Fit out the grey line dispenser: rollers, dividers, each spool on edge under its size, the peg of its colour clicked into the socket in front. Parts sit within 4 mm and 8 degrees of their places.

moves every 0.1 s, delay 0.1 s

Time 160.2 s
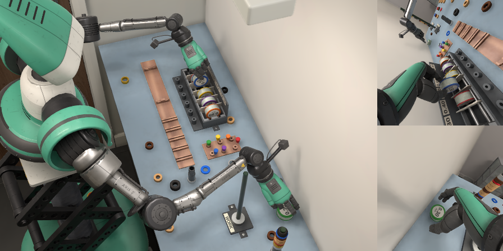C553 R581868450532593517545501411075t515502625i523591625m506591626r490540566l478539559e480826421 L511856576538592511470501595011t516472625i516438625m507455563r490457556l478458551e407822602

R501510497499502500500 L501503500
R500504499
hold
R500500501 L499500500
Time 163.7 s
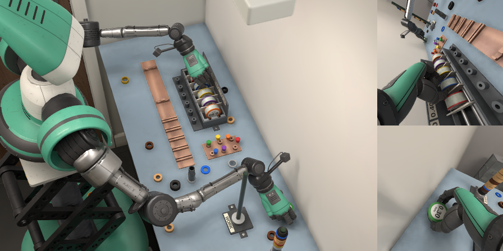C553 R581880449533593515543499410053t515509624i524577625m506576625r490540564l479539558e479830424 L513866577538592512470501595017t516476625i516432626m507456566r490458559l478459553e407825599

Rr500500497
Rl500501498
Rt501516499i500493499r500500497l500500498
L499498500
Rr500501497l500501498 L497492499
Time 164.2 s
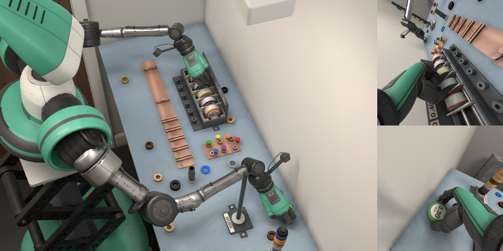C553 R581880449533593515543499410052t515509625i524576625m506576625r490540560l479540554e479830424 L513866577538592512470501595017t516476625i516432626m507456566r490458559l478459553e407825599

L495485498t500499500m500500502r500500502l501501502
L492479498m500500505l501501503
Ri499493499r499501498l500501498 L490477498l500500503
L490480497m500500505r500500502l500500503
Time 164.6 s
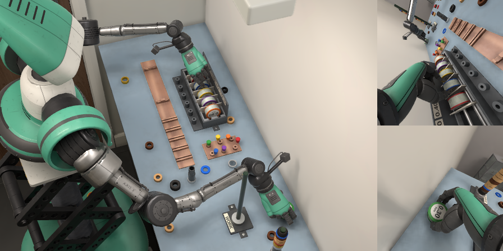C553 R582880449533593515543500410052t515509625i524575625m506576625r491541558l479541552e479830424 L511861576538592512469501595016t516476625i516432626m507456568r490459561l478460555e406824601

L492486498m500500502
Rr500502499 L496492498m500500502r500500502
Lm500500502r500500502l500500501
hold
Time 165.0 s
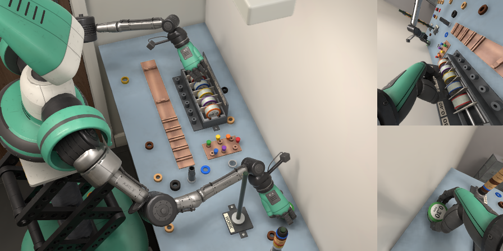C553 R581880449533593515543499410052t515509625i524576625m506576625r490542556l478542551e479830424 L508855575538592512470501595016t516476625i516432626m507457573r490459563l478460558e404823603

Lr500500502
Lr500501501l501501501
Lr500501501e500504497
Lr500501501e502515489
Le504524480
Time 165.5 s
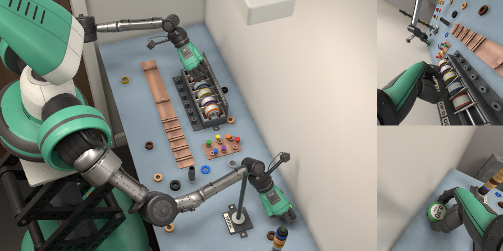C553 R581880449533593515543499410052t515509625i524576625m506576625r490543556l478542550e479830424 L508855575538592512469501595016t516476625i516432626m507457574r490459565l479461559e404825601

Le505527474
Le507525471
L499500501e508523469
Le509521467
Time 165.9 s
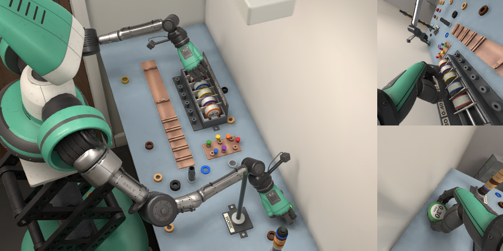C553 R582880449533593515543499410052t515509625i524576625m506576625r490543556l478542550e479830424 L508855575539592511470501595016t516476625i516432626m507457574r490460566l479461559e406833593

L500500500e511518465
L500501499e512515464
Le509509474
hold
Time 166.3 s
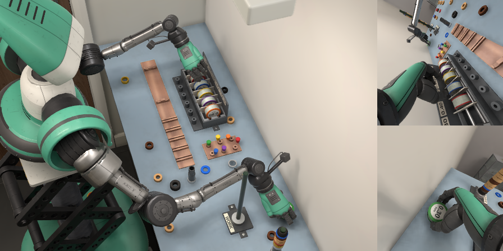C553 R581880449533593515543499410052t515509625i524576625m506576625r490543556l478542550e479830424 L508855575539592511470501595016t516476625i516432626m507457574r490460566l479461559e411842577

hold
hold
R499489500 L499498502499500499500t499503500i499496500
R499479501 L499497503497500499500e497499506
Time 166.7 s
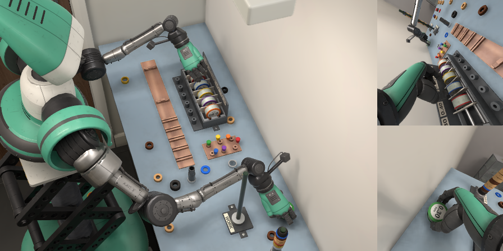C553 R581880449533593515543499410052t515509625i524576625m506576625r490543556l478542550e479830424 L508855575538592511470501595016t516476625i516432626m507457574r490460566l479461559e411842576

R496469507501499499500 L499497505494499499500e496498508
R491468516501496499500 L499496506492499498500t500501499e496498509
R484474530502491499500 L499495507491499497500e494498510
R479482543504488499500e496501493 L498494508490500497500e493498512
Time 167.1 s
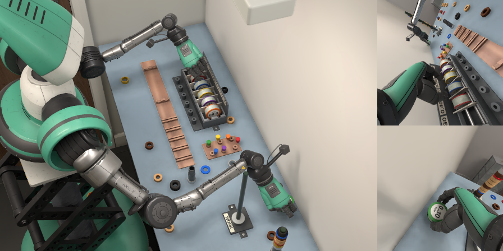C553 R580870452533593516544500410052t515509625i524576625m506576625r490543556l478542550e479828421 L508854576540591505469508595021t515478625i515428626m507457574r490460566l479461559e410841579

R476487551505485499500e495503495 L498494508489499497500e494498509
R477488552506484498500e496504498 L498494509488499497500
R478489553506483498500e497505502 L498494509488499496500
R479490553506482498500e498505504 L498494509488499496500
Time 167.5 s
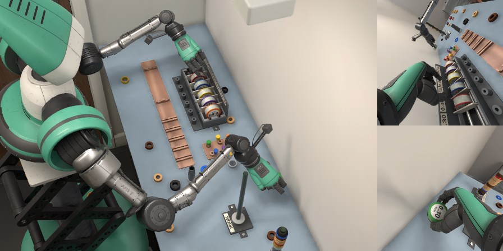C553 R570863473531590530563504422052t515509625i524576625m506576625r490543556l478542550e477829420 L507851580545589490469526591021t515478624i515428626m507457574r490460566l479461559e408841582

R480489554507481498500e499505507 L498494509488499497500
R481489554507481498500e500505509 L498494509488499497500
R481490554507482498500e502505511 L498494509488499497500
R482489554506482498500 L498494509488499496500
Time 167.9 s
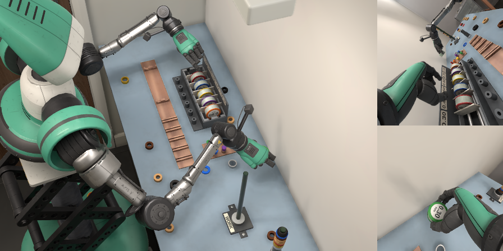C553 R561859496524587544581508442052t515509625i524576625m506576625r490543556l478542550e477831423 L507849583549584477469542585021t515478624i515428626m507457574r490460566l479461559e408841582

R482489554506481498500 L499495509488499496500
R482489554507481498500 L499495509488499497500
R481490554507481498500 L498494509488499497500e500498504
R481489554507482498500 L498494509488499497500e497497507
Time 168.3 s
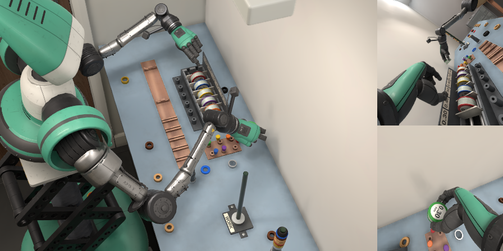C553 R553855518513582556593510465052t515509625i524576625m506576625r490543556l478542550e478834430 L506846586553576463470557576021t515478624i515428626m507457574r490460566l479461559e408841582

R482489555507482498500 L498494509488499496500e498497506
R482489554507482498500 L498495508488499496500
R482490554506481498500 L498495508488499497500
R482490554506481498500e507497526 L499495508488500497500
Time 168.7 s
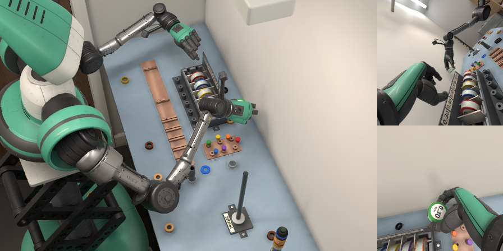C553 R545850540499576565599509491052t515509625i524575625m506576625r490543556l478542550e480834440 L506844589558566452473571565021t515478624i515428626m507457574r490460566l479461559e407840583

R481490554507481498500e507496527 L499495508489500497500
R480491553507481497500e505496527 L500496507489499497500e501499501
R475495549507481497500e502499525 L500497504489499497500e499500502
R471499545507482498500e500500522 L502498503490499497500e500499502
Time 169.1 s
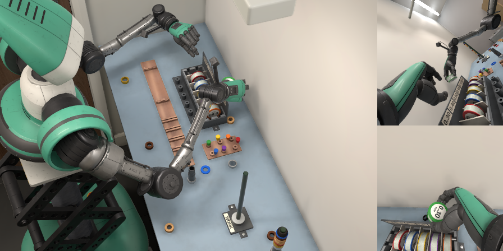C553 R538847560485571568599506515052t515509625i524575625m506576625r490543556l478542550e482833449 L506842591561557444475580554021t515478624i515428626m507457574r490460566l479461559e409840583

R468504536506483498500 L504500500493499498500
R470507527505485498500 L506502497495499498500
R475508517504489499500 L506503495497500499500
R482506510503492500500 L505503495
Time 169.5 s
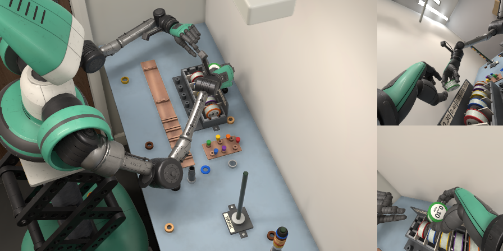C553 R524848576469566569592501540052t515509625i524575625m506576625r490543556l478542550e481834456 L507842591563547439478587544021t515478624i515428626m507457574r490460566l479461559e410839583

R489503504 L503502497499500500500
R496501501501498500500
R499500500 L500500499500500500500
L500500499
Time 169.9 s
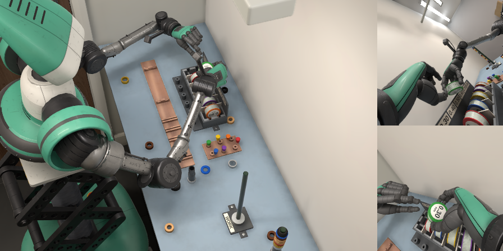C553 R519850578466565568589500545052t515509625i524575625m506576625r490543556l478542550e481834456 L509842590563546438478588543021t515478624i515428626m507457574r490460566l479461559e411839583

hold
hold
hold
L502501498
L503503496501500501500
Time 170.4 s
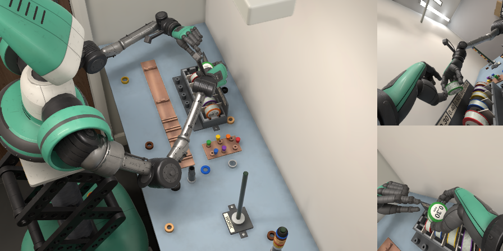C553 R520850578466565568589500545052t515509625i524575625m506576625r490543556l478542550e481834456 L509843590563547438478587543021t515478624i515428626m507457574r490460566l479461559e411839583

L505504495
L505504495501500501500
L508506492
L510507490
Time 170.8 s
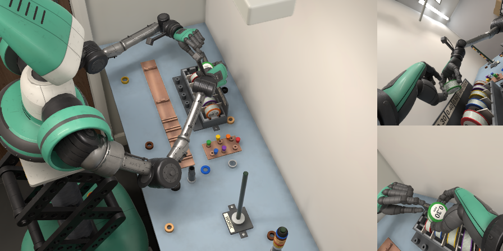C553 R520850578466565568589500545052t515509625i524575625m506576625r490543556l478542550e481834456 L511844588562548438477587544021t515478624i515428626m507457574r490460566l479461559e412838582

L510507490
L508505492
L504504495
hold
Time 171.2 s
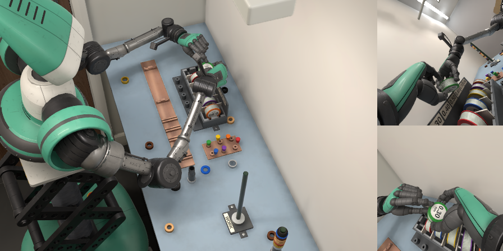C553 R520850578466565568589500545052t515509625i524575625m506576625r490543556l478542550e481834456 L515847584562548439477587544021t515478624i515428626m507457574r490460566l479461559e414838581

L500500500
hold
hold
Lt500496500i500507499
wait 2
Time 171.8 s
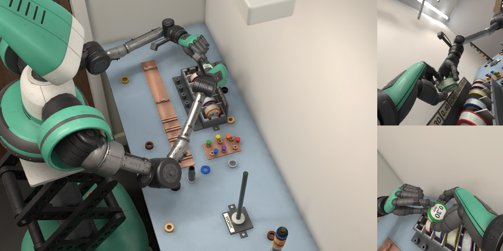C553 R520850578466565568589500545052t515509625i524575625m506576625r490543556l478542550e481834456 L515847584563548439477587545018t515477624i515431625m507457574r490460566l479461559e415837580

Lt500497500i501504500
Lt500497500i501504500
hold
Lt500496500i500499500
Lt500497499i500503499m500500499
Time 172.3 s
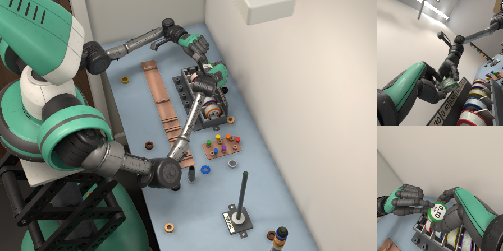C553 R520850578466565568589500545052t515509625i524575625m506576625r490543556l478542550e481834456 L515847584563548439477587545012t515473624i516436625m507457574r490460566l479461559e415837580

Lt500493499i500507498m500500497r500500498l500500498
Lt501491498i502512497r500500497
Li502511497m500500497l501500497
Lt501489497i502511497m500500497r500500497
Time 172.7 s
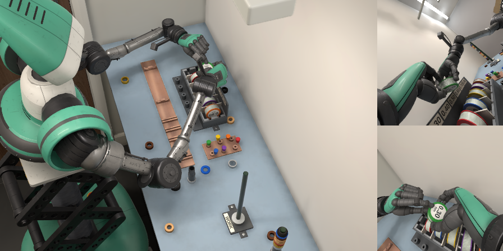C553 R520850578466565568589500545052t515509625i524576625m506576625r490543556l478542550e481834456 L515847584563548439477587545010t515472624i515437625m507456572r490460564l479461558e415837580

Lm500500497r500500497l501499498
Lm500500497l500500498
Lm500500497r500500497l500500498
Rt501512499i499494499m500494499
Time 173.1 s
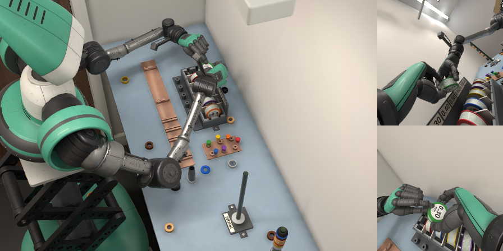C553 R520850578466565568589500545052t515509625i524575625m506576625r490543556l478542550e481834456 L515847584563548439477587544010t515472624i516437625m507456568r491460561l479460555e415837580

R500500500t500504500i500498500m500498500 Lm500500497r499500497l500499498
R500501500t500499500i500501500m500501500 L500501500
Rt500499500i500502500 Lm500500497r500499498l500499498
R499500500t500499500i500502500m500502500
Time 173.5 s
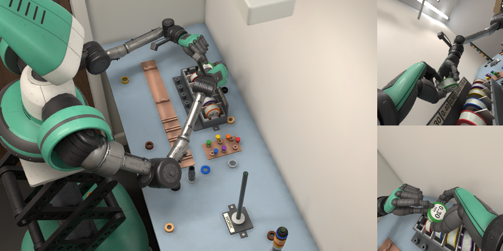C553 R520850578466565568589500545054t515507624i524576625m506576625r490543556l478542550e481834456 L515848584563548439477587545010t516472624i516437625m507456565r490460558l479460553e415837580

Rt500498500i500502500m500502500 L499498500
R499498500t500495500i500507500m500508500r500499501l500499501 L499497500501500500500m500499499r499499499l500499499
R500499499t500492500i500513500m500513500r500499502l501497503 L495494504502500501500
R501499497t500495500i500512500r500498506l500499504 L492492508504500501500
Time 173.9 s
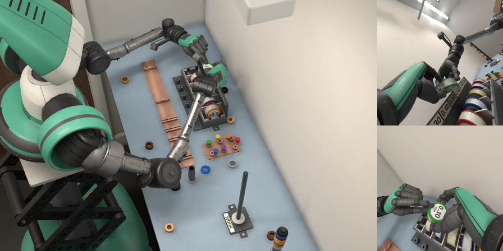C553 R519850578466565568589500545063t515504625i524581625m506582625r490543556l478541551e481835456 L515847584562549439477586545010t515472624i516437625m507456563r490459557l478459551e414838581

R502501496t500499500r500499504l500499503 L491490509509500502500r500498499e489500511
R502501496t500502500r500497504l500500506 L493490507513501503500e490498514
R502501496m500501500r500499505 L494491506517502504500
R502501495 L495494505518502505500
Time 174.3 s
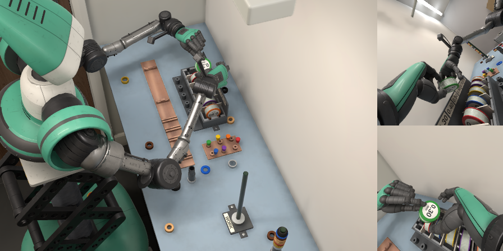C553 R520850577466565568589500545075t515501625i524591625m506591625r490540561l478539557e481835455 L511844588560559446474578557010t515472624i516437625m507455563r490457556l478458551e410837585

R503501494t500501500 L495495504518502505500
R503502493r500500502 L495496504518501505500
R503502493r500500501l501499501 L495497504518501505500
R502501493 L495497504518502505500
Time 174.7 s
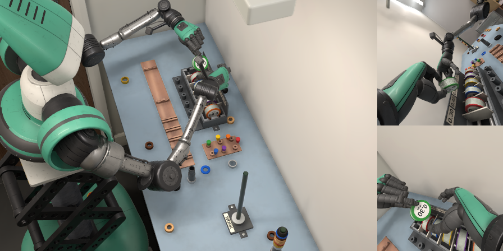C553 R521851575466565568589500545074t515502625i524591625m506591625r490540565l478540559e481835454 L509843590555573460471562573010t515472624i516437625m507455563r490457556l478458551e408836589

R502501493 L496498504518502505500
R502500493 L496499505518502505500
R501499493 L495502504518501505500
R500497494 L495504504518501505500
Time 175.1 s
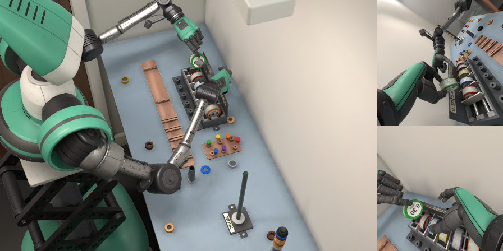C553 R522851571466564568589500545074t515502624i524591625m506591625r490540566l479539560e481835451 L507844593547586481469536588010t515472624i516437625m507455563r490457556l478458551e407832594

R499496496 L495509503518502505500
R498496497 L496514503518502505500
R498496498 L496521503516502504500
R498496498 L498524503513501503500
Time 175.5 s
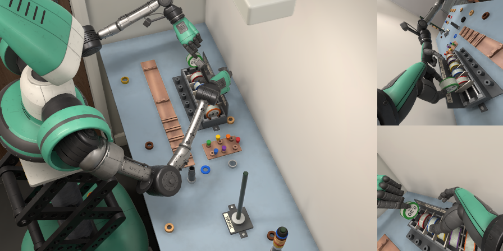C553 R522850570466565568589500545074t515502624i524591625m506591625r490540566l479539560e481835450 L505847595542591500469514594010t515472624i516437625m507455563r490457556l478458551e406831595

R498496499 L499522502508501502500
R498497499 L501517501504500501500
L501510501
R499498500 L501504500
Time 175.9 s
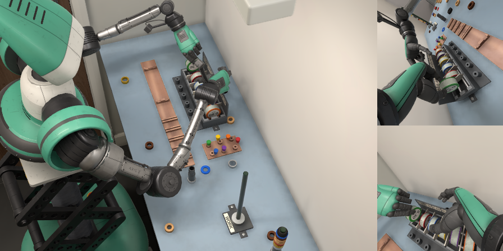C553 R521849569466565568589500545074t515502624i524591625m506591625r490540566l479539560e481835449 L505856596539592511470501595010t515472624i516437625m507455563r490457556l478458551e405832595

L501500500500500500500
R499499500
hold
hold
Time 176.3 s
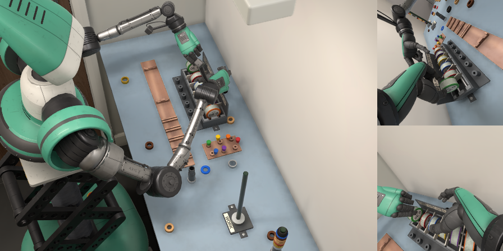C553 R521848569466565568589500545074t515502624i524591625m506591625r490540566l479539560e481835449 L505857596538592512470500595010t515472624i516437625m507455563r490457556l478458551e405832595

hold
L501503500
L503508500
L503513500
L502514501
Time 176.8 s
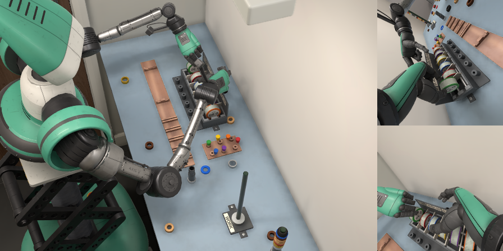C553 R521848569466565568589500545074t515502624i524591625m506591625r490540566l479539560e481835449 L506859596538592512470500595010t515472624i516437625m507455563r490457556l478458551e406832595

L500514500
L499512500
L499509500
L500506500
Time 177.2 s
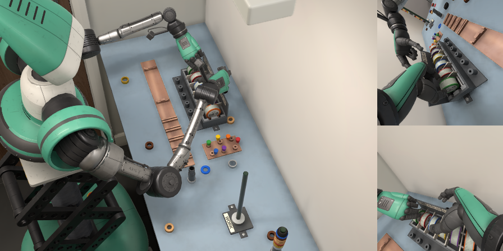C553 R521848569466565568589500545074t515502625i524591625m506591625r490540566l479539560e481835449 L506865597538592512470500595010t515472624i516437625m507455563r490457556l478458551e405834594

hold
hold
L499500500
hold
hold
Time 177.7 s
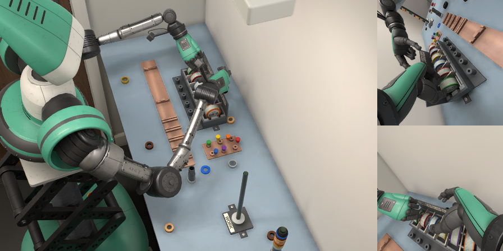C553 R521848569466565568589500545074t515502625i524591625m506591625r490540566l479539560e481835449 L506866597538592512470500595010t515472624i516437625m507455563r490457556l478458551e405834593

Ri499501500m500499500
Rt500497500i497505500m499488498
Rt500492500i495510500m499468483
Rt500488499i494512499m500456461
Rt500489498i494509498m501467455
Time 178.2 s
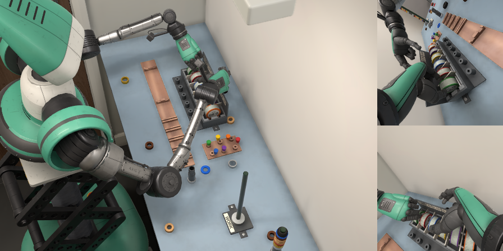C553 R521848569466565568589500545073t515499625i521597626m505577622r490540566l479539560e481835449 L506866597538592512470500595010t515472624i516437625m507455563r490457556l478458551e405834593

Rm501484467
hold
Rm500499495
hold
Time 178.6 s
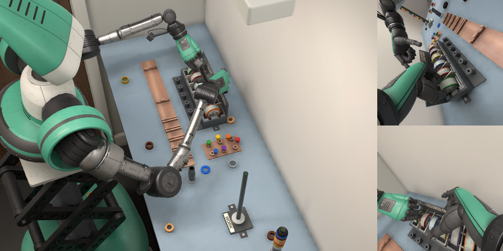C553 R521848569466565568589500545071t515488623i515605624m506544576r490540566l479539560e481835449 L506866597538592512470500595010t515472624i516437625m507455563r490457556l478458551e405834593

hold
R500498496497500498500t500511502i499495502 L500500500t501494499i501506499
R499496491494499495500t500517502i499490502 L500501500t500499500i500501500
R498494484491497492500t500517501i500488501 Lt500501500i500499500
R498494480488496490500t500512500i500488500 Lt500502500i500499500
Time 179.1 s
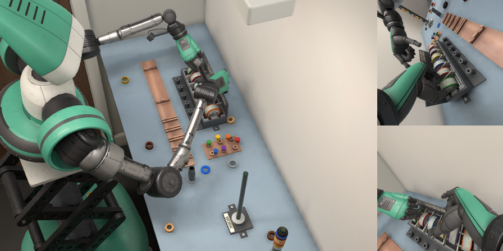C553 R521848568467568566589499546060t515497624i515600625m506544575r490540566l479539560e482834448 L506866597538592512470500595011t516472624i516437626m507455563r490457556l478458551e405834593

R498494477485496489500t500511500i500491500 L500499499t500502500i500498500
R498495476484496489500t500514500i500489500 L500498499
R498496476484496489500t500515500i500489500e510483488 L498494499
R498497476484495488500i500490500 L496489499
